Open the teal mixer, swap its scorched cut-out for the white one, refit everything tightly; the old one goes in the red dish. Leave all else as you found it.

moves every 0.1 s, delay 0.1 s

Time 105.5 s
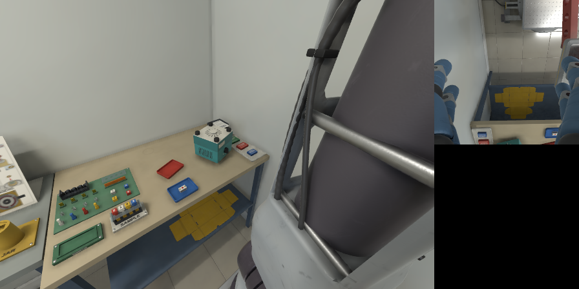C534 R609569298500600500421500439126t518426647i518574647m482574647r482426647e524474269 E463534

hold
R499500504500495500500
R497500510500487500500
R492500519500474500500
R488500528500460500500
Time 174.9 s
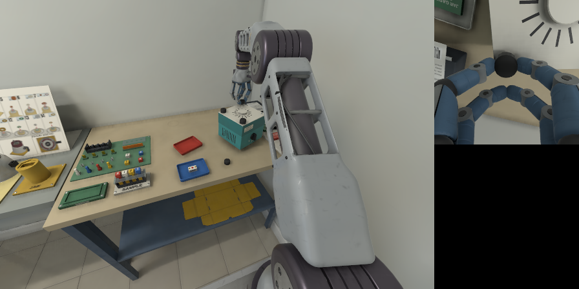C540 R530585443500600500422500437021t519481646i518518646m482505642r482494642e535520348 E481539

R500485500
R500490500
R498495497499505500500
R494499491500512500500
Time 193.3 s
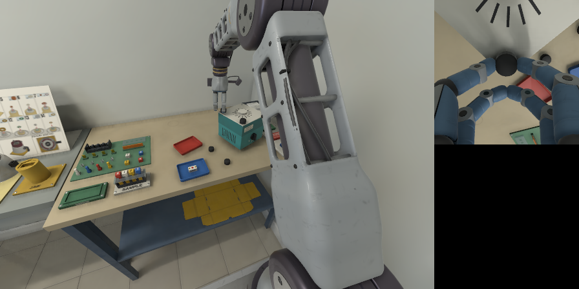C540 R504585420500600500496500400021t519482646i518519646m482506642r482495642e524500330 E481539

hold
Rt500513495i500480493m500491496r500509496
R500501500500501500500t500505499i500493498m500497499r500503499
R500501501500504500500t500499500i500501500m500501500r500499500
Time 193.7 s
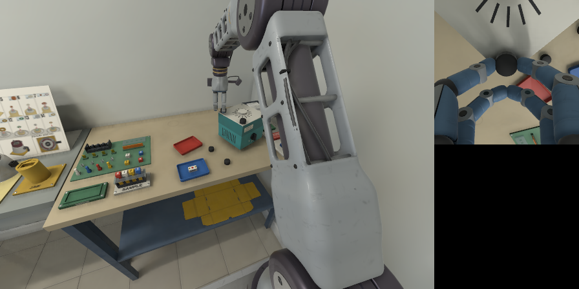C540 R504585420500600500496500400021t519481647i518519647m482506642r482494642e524500329 E481539

R501501503500516500500
R501501505500530500500
R502500506500544500500t500499500i500500499m500501500r500499500
R504499507500554500500t500497500i500502500m500503500r500497500
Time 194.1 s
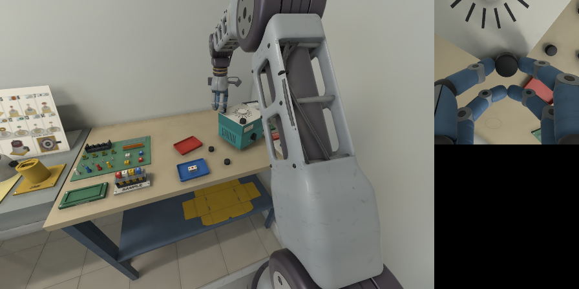C540 R505586421500600500465500406026t519479647i518521647m482507642r482493642e524501330 E481539

R506500507500558500500t500495500i500505500m500509502r500491502
R507500506500559500500i500504500m500512503r500488503
R508500504500559500500t500499500i500502500m500511503r500488503
R509500502500559500500i500499500m500508502r500492502
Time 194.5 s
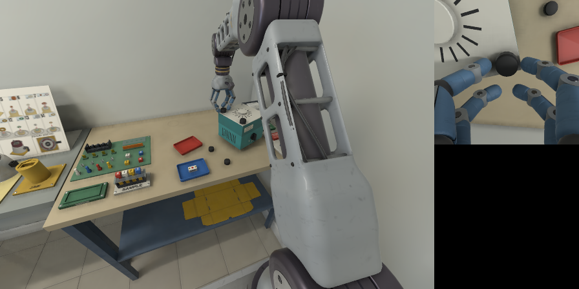C540 R507585424500600500406500465034t519475647i518525647m482517645r482483645e525503333 E481539

R509500500500560500500m500505501r500495501
R509500498500560500500t500501500m500503501r500497501
R508500496500559500500
R507500494500559500500
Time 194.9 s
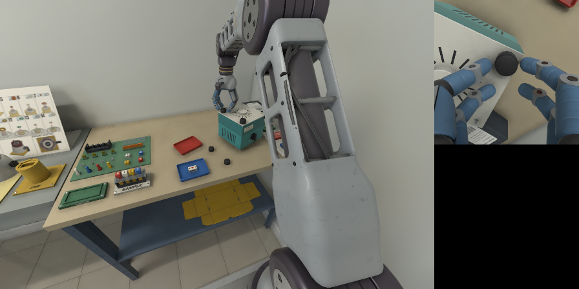C540 R511586424500600500414500550032t519476647i518524647m482523646r482477646e527502333 E481539

R506500493500559500500
R504500492500559500500
R502500491500559500500
R500500490500560500500
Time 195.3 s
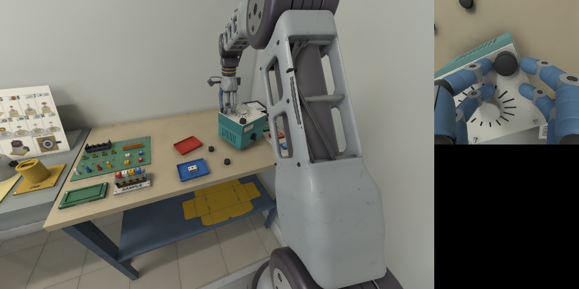C540 R513586420500600500483500599032t519476647i518524647m482523647r482477647e528500330 E481539

R498500491500560500500
R496499492500559500500
R495500493500559500500
R493501494500559500500
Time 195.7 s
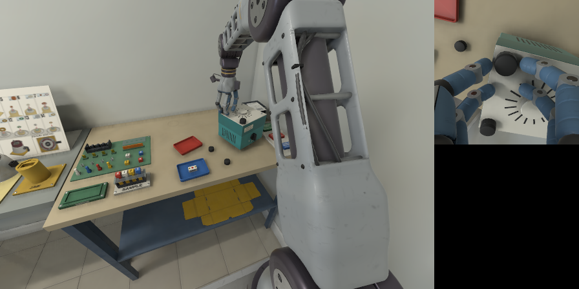C540 R512585417500600500566500575032t519476647i518524647m482523647r482477647e528497327 E481539

R492500495500559500500
R491500497500560500500
R491500500500560500500
R491500502499559500500
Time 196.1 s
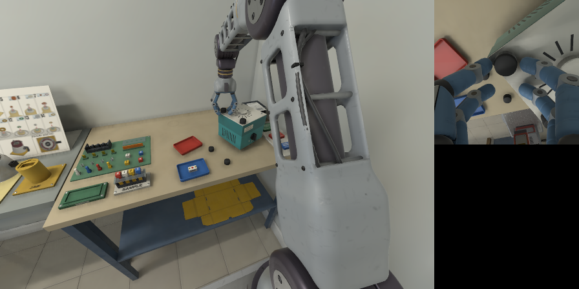C540 R509586415500600500600500497032t519476647i518524647m482523647r482477647e527496325 E481539

R492500504500559500500
R492500505500558500500
R494500505500550500500
R497501505500538500500
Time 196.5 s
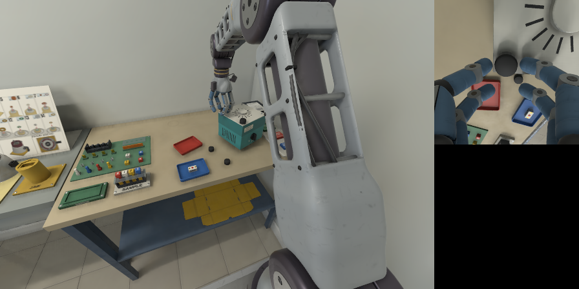C540 R505586417500600500563500423032t519476647i518524647m482523647r482477647e525497327 E481539

R499500503500521500500
hold
R500500500500501500500
R500500500
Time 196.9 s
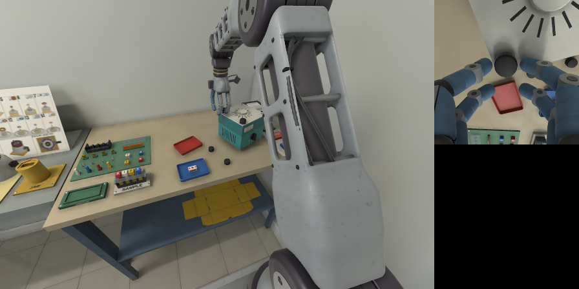C540 R505586418500600500541500409032t519476647i518524647m482523647r482477647e524498328 E481539

hold
Rt500503500i500498500m500498500r500502500
R500500500500499500500t500506500i500495500m500495500r500505500
R500500500500498500500t500506500i500495500
R500500500500498500500t500501500i500495500m500495500r500505500
R500500499500495500500i500499500m500495500r500505500
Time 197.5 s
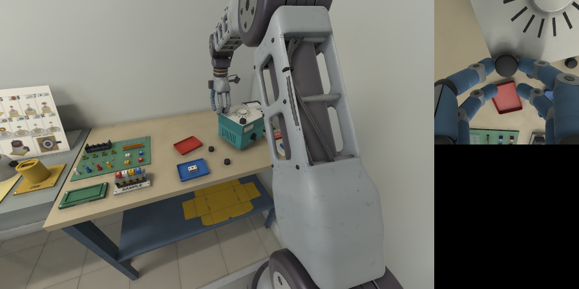C540 R505586418500600500542500409025t519480647i518521647m482519647r482481647e524498328 E481539

R501500497500484500500t500506498i500494498m500496499r500504499
R503500496500471500500t500513496i500485495m500488495r500512495
R505500495500456500500t500519492i500477490m500480490r500520490
R507500495500446500500t500520492i500475489m500481491r500519491
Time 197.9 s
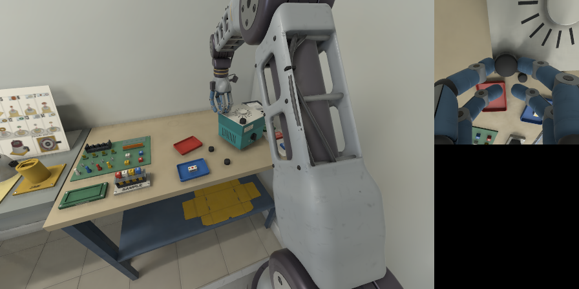C540 R505586417500600500568500427022t519481647i518519647m482510644r482490644e525498327 E481539

R509500496500442500500t500520492i500474489
R509499498500441500500r500511495
R509499500500441500500m500489495
R509499502500441500500
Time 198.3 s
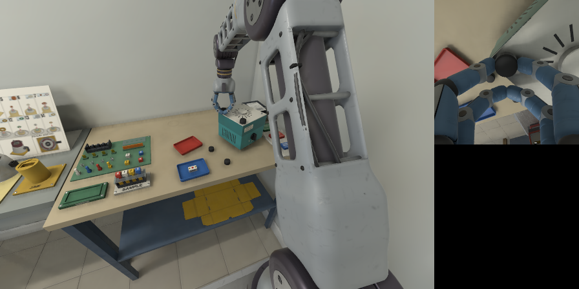C540 R509586415500600500600500504021t519481647i518519646m482505642r482494642e526496326 E481539

R509499504500441500500
R508499506500441500500
R506499507500441500500
R505500508500441500500
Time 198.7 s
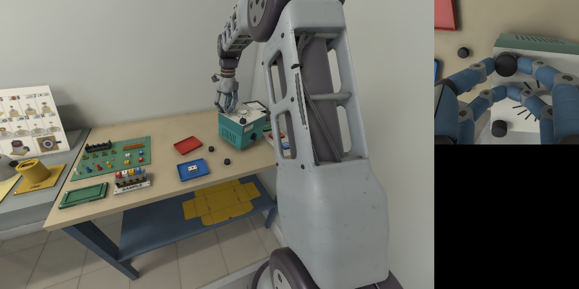C540 R512586417500600500561500579021t519481647i518519646m482506642r482494642e528497327 E481539

R503500509500440501500
R501499510500440501500
R498499510500441500500
R497499509501441500500
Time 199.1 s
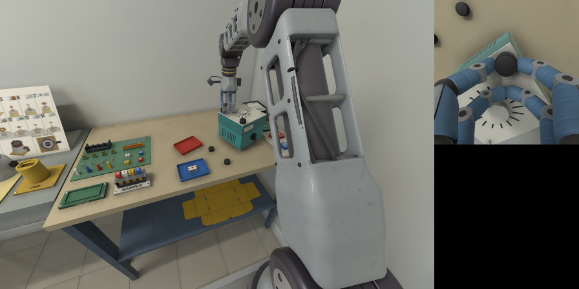C540 R513586421500600500477500597021t519481647i518519646m482506642r482494642e528499329 E481539

R495499508501441500500
R493499507500441500500
R492500505500441500500
R491499503500441500500
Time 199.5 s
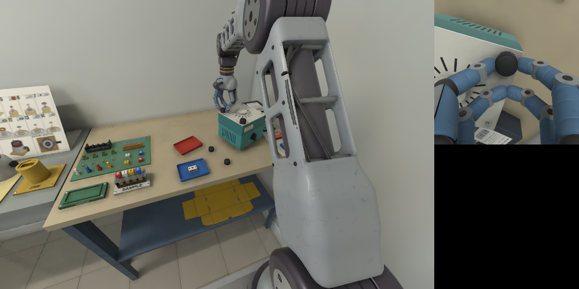C540 R511586424500600500411500545021t519482647i518519646m482506642r482494642e527502332 E481539

R491499501500441500500
R491500499500441500500
R491499497500440500500
R492499495500440500500t499514495i501481493m500495499r500505499
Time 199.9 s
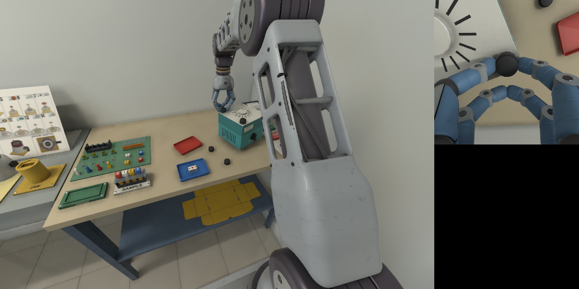C540 R507586424500600500408500460021t519482647i518519647m482506642r482494642e525503333 E481539

R494499493500441500500t499516494i501479491m500493497r500507497
R495499492500443500500t499517493i501476490m500491496r500509496
R497500493500451500500t500519492i501474489m500488494r500512494
R498500494500462500500i501474489
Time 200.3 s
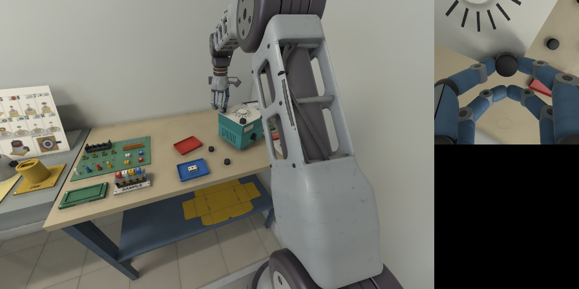C540 R505585421500600500470500405021t518482647i518519647m482506643r482494642e524501331 E481539

R499499496500478500500i501474489
Rt500514495i501481493m500495498r500505498
Rt500510497i501488496m500501501r500499501
Ri501488495m500501500
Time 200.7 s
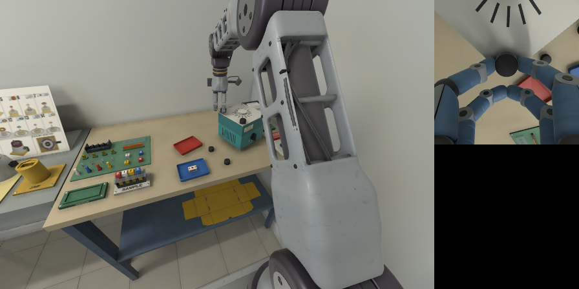C540 R504585420500600500496500400022t519481647i518519647m482507643r482493643e524500329 E481539

Ri501488496
R500500500t500511496i501487496r500500499
Rt500506498i500494498
R500500500500501500500t500499500i500499500m500500501r500500501
R500500501500509500500i500501500r500500501
R501500504500523500500t500499500m500501500r500499500
R502500506500537500500i500501500m500501500
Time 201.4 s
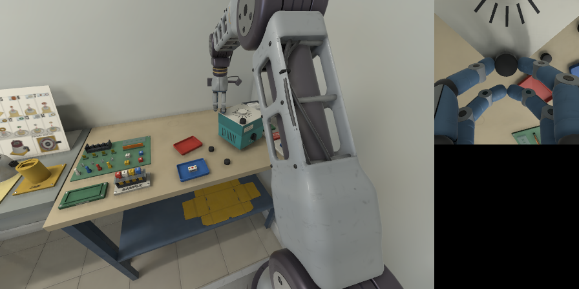C540 R504585420500600500491500400025t519479648i518521647m482508644r482492644e524500330 E481539

R503500507500547500500t500499500i500501500m500502500r500498500
R505500507500553500500t500496500i500504500m500506501r500494501
R506501506500555500500t500495499i500505500m500512502r500488502
R507500505500556500500t500498499m500512502r500488502
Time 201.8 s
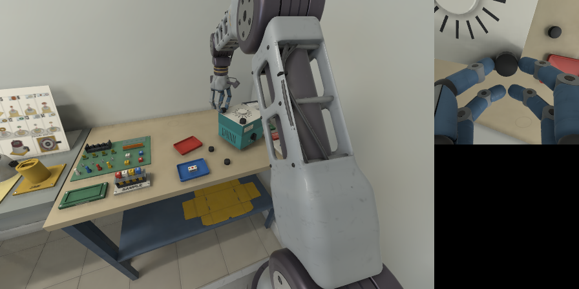C540 R506585423500600500432500426029t519477648i518523647m482510644r482490644e525502332 E481539

R508500503500556500500i500501500m500509502r500491502
R508500501500556500500i500499499m500506501r500495501
R508500500500555500500t500501500i500498500r500497501
R509500498500555500500i500498500
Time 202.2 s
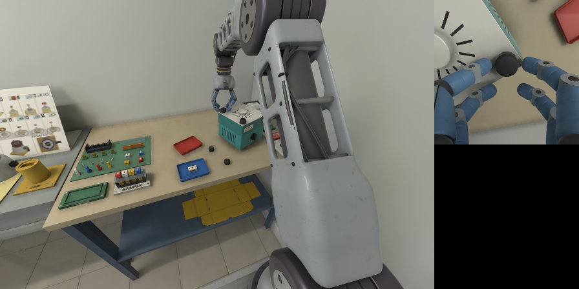C540 R509585424500600500400500500034t519475647i518526647m482522646r482478646e526502333 E481539

R508500496500556500500i500499500
R507499495500556500500r500499500
R505500494500555500500
R504500492500555500500
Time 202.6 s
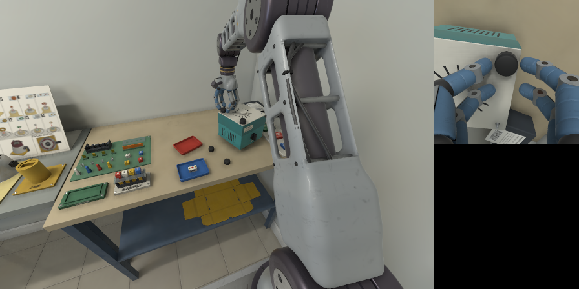C540 R512585423500600500432500574032t519476647i518524647m482524646r482477647e527501331 E481539

R502500492500556500500
R501500491500556501500
R499501491500555500500
R498500492500555500500
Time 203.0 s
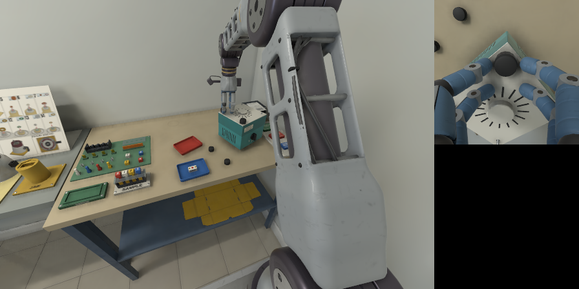C540 R513586419500600500508500600032t519476647i518524647m482524646r482476647e528498328 E481539

R495500493500556500500
R495500494500551500500
R494500495500543500500
R496500497500530500500
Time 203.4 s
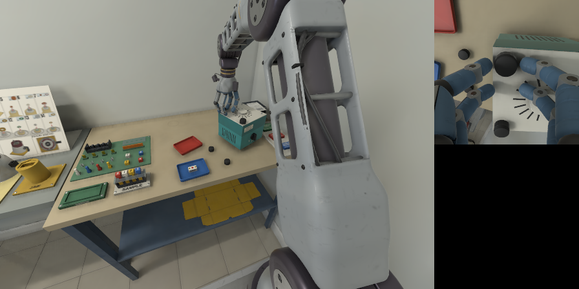C540 R512586416500600500577500564032t519476647i518524647m482524646r482476647e528496326 E481539

R498500499500514500500
hold
hold
R501500500500499500500t500502500i500498500m500499500r500502500
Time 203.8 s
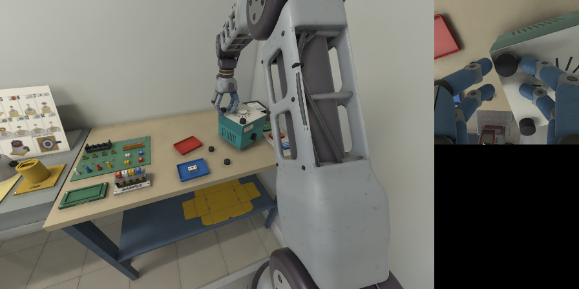C540 R511586416500600500592500540032t519476647i518524647m482524646r482476647e527496325 E481539

R501500500500498500500t500506500i500495500m500496500r500505500
R500500501500497500500i500495500
R500499501500495500500t500503500i500495500m500496500r500505500
R502500502500484500500t500500499i500499500m500496500r500505500
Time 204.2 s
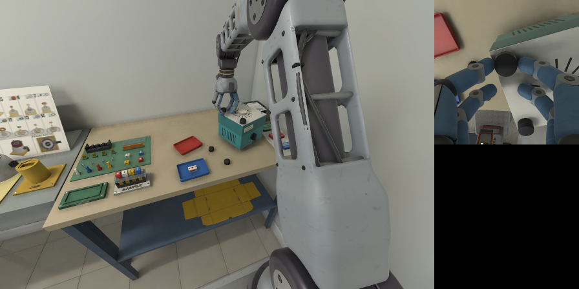C540 R511586416500600500590500543025t519480647i518521647m482521646r482480647e527496326 E481539

R504500503500470500500m500496500r500505500
R505500505500457500500m500496500
R505500506500448500500t500506498i500493497m500496498r500505498
R504500508500443500500t500512496i500483494m500488495r500513494
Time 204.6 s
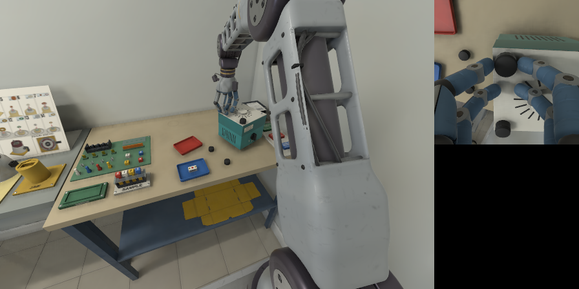C540 R512585417500600500566500575026t519479647i518521647m482517646r482485647e528497326 E481539

R502500509500442500500t500518494i500475490m500480491r500520490
R500500509500442500500t500518493i500474489m500482492r500517491
R499500509500442500500t499519493r500512494
R497500508500442500500
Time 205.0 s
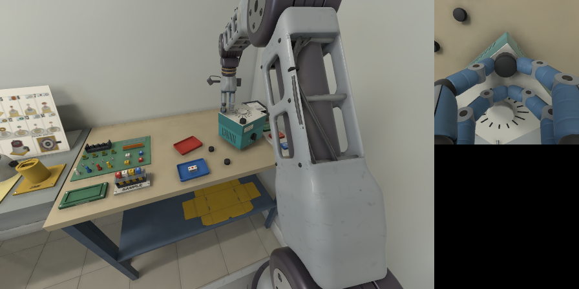C540 R513585420500600500487500599022t519480646i518518646m482507642r482495642e528499329 E481539

R496499508500442500500
R494499507500442500500t500518493
R493499505500443500500
R492498503501443500500
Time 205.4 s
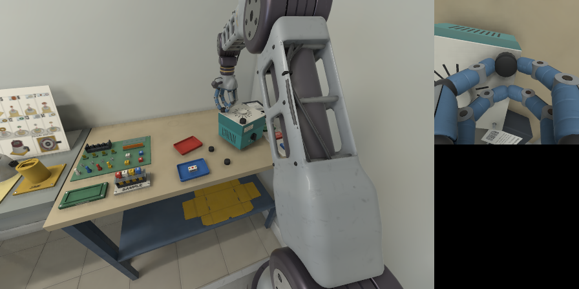C540 R511585424500600500417500555021t518481646i518519646m482506642r482495642e527502332 E481539

R491498502501442500500
R491498500500442500500
R492499498500444500500
R493499497500451501500
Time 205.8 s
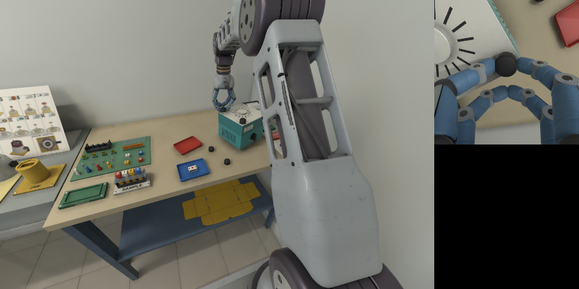C540 R508585424500600500404500473021t519481646i518519646m482506642r482495642e525503333 E481539

R495499497500462500500
R497500498500478500500
hold
R500500500
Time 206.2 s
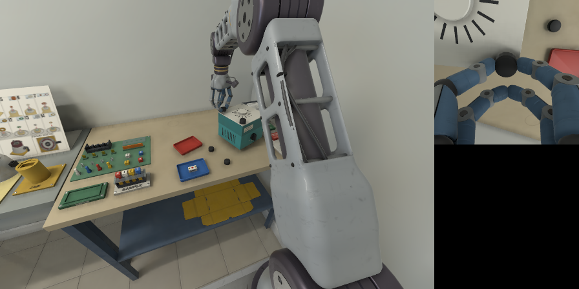C540 R505585423500600500433500426021t519481646i518519646m482506642r482495642e524502332 E481539

hold
R500498500
R500491500
R500484500
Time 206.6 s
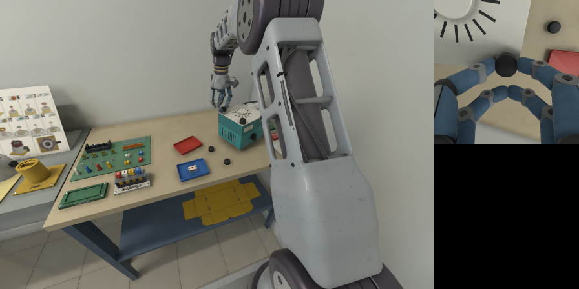C540 R505584423500600500433500426021t519481646i518519646m482506642r482495642e524502332 E481539

R500485500
R500491499500504500500
R499496497500518500500
R499499493500534500500
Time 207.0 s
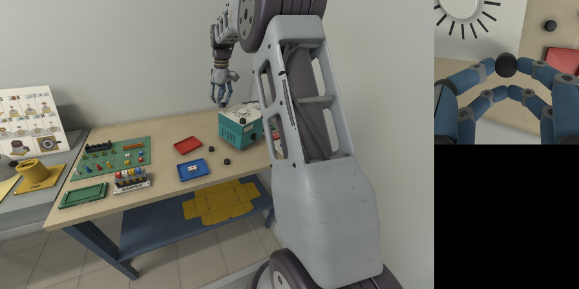C540 R505579423500600500431500427021t519481646i518519646m482506642r482495642e525501331 E481539

R498500485500546500500
R497499478500553500500
R496499471499556500500
R495501466499556500500
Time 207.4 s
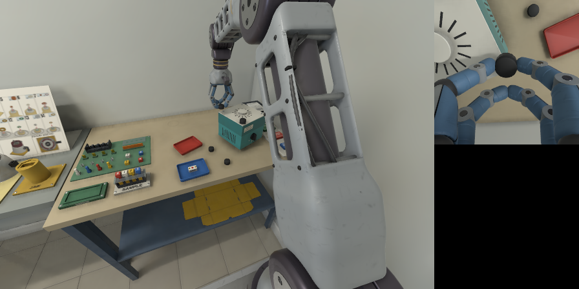C540 R504578417500600500402500481021t519481646i518519646m482506642r482495642e525496326 E481539

R495500464500556500500
R495500464500556500500
R495500464499557500500
R494501465499557500500
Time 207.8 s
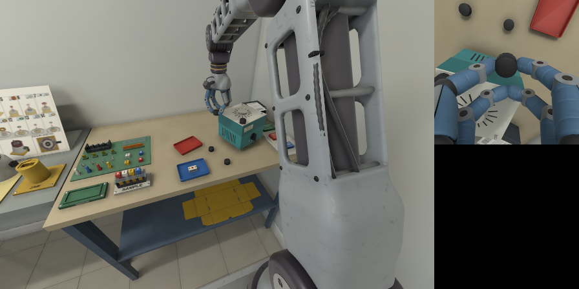C540 R502578402500600501420500560021t519481646i518519646m482506642r482495642e525488314 E481539

R495505466499556500500
R496512468500556500500
R496529474500556500500
R497545480499556500500
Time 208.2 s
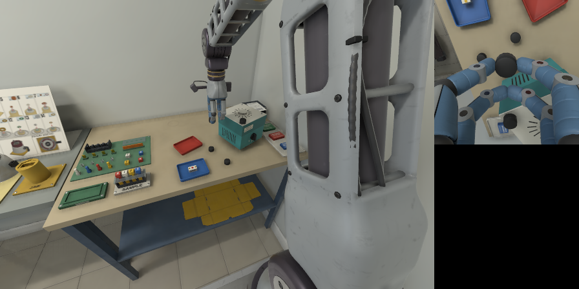C540 R500581387500600500491500600021t519481646i518519646m482506642r482495642e526482303 E481539

R499556488499556500500
R499558493500554500500
R499555497500541500500
R500549499500526500500
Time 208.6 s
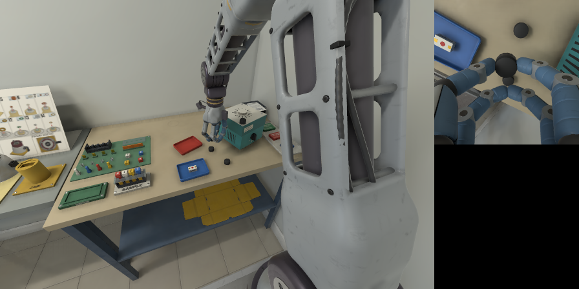C540 R499603381500600500567500574021t519481646i518519646m482506642r482495642e523485308 E481539

R500539500501513500500
R500530500
R500519500
R500512500500500500500
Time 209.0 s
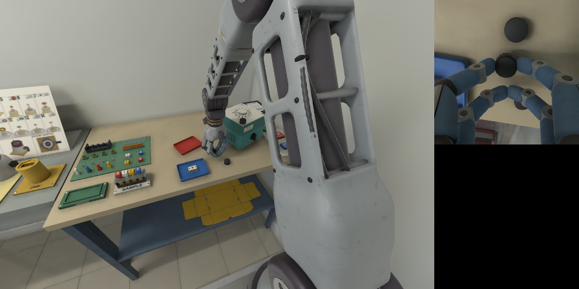C540 R499621381500600500583500556021t519481646i518519646m482506642r482495642e520491317 E481539

hold
hold
hold
hold
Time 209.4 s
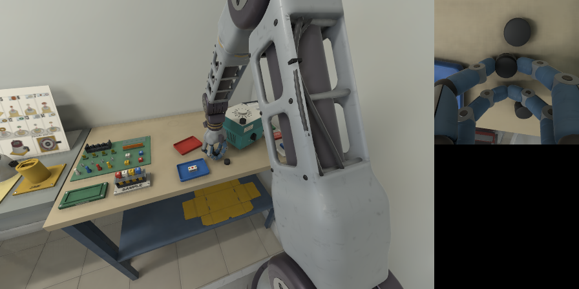C540 R499624381500600500583500555021t519481646i518519646m482506642r482495642e520492319 E481539

Rt500509497i500487496m500494498r500506498
Rt500499500i500499500m500499500r500501500
Ri500501500m500501500r500499500
hold
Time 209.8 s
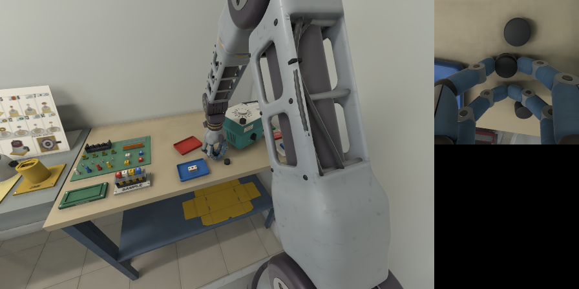C540 R499624381500600500583500556023t519480647i518519647m482507643r482495642e520492319 E481539

Rt500500499m500501499r500499499
Rt500499500i500501500
Rt500495500i500504500m500505501r500495501
Rt500491500i500509500m500514503r500484503
Rt500493500i500507500m500516504r500482504
Rt500497500i500504500m500513503r500485503
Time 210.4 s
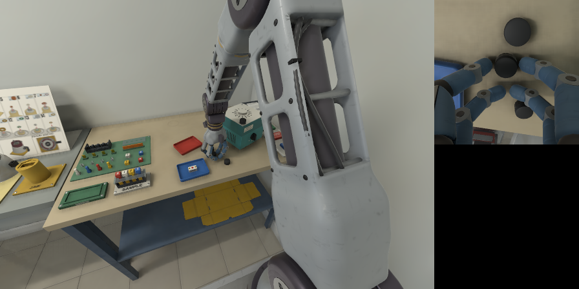C540 R499624381500600500583500556034t519474647i518524647m482513644r482488643e520492319 E481539

R500498500t500501500i500500499
R500489500t500498500i500503500m500507501r500493501
R500477500500505500500t500497500i500504500m500507500r500493501
R500461500500519500500i500504500
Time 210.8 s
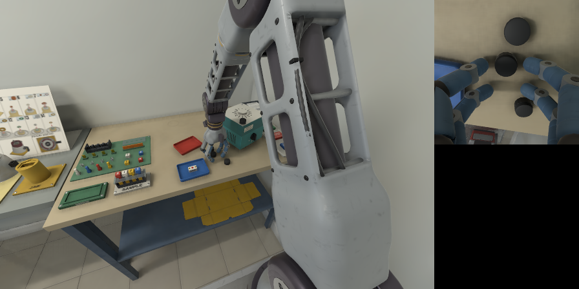C540 R499622381500600500583500556041t519471647i518528646m482527647r482473646e520491317 E481539

R500450500500533500500t500498500
R500443500500544500500
R501443501499550500500
R506444503499553500500
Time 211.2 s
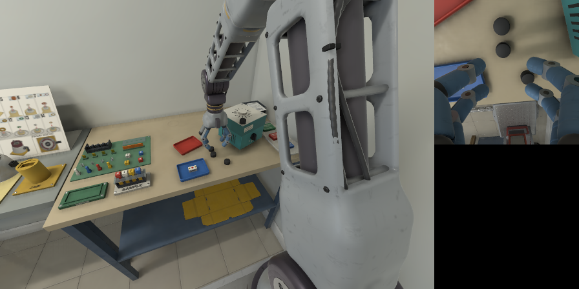C540 R499599381500600500600500505048t519468647i518532647m482532646r482468647e525483304 E481539

R514451508500553500500
R528464515500553500500
R540479521499552500500
R545491524499549500500
